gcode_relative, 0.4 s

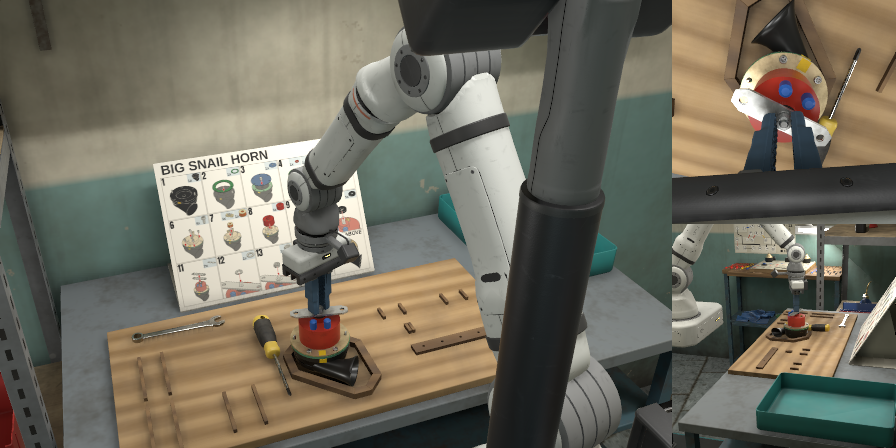R 518 125 998, -1 0 -100, -36 93 0, 12. Base. Camera -400 420 1704, 82 -29 -50, -34 -94 -1

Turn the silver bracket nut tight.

G91 G1 X0.0 Y-0.3 Z-0.1 A0.0 B-0.2 C-48.9 S0.2
